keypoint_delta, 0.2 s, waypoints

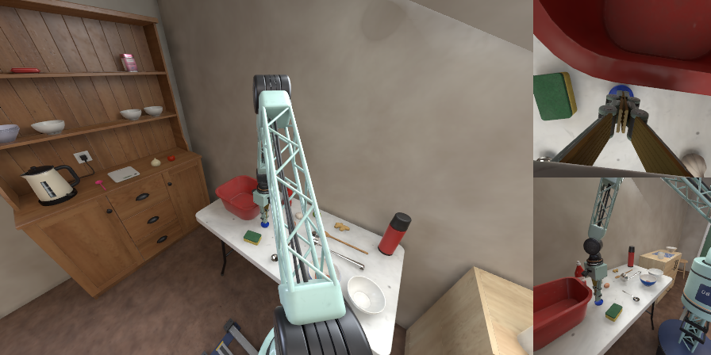R -13 847 845, 0 100 0, 61 0 79, 0. Base. Camera 1633, 0 53 85, 100 0 0

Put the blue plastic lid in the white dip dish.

R500513498497501498503501505 B500500500
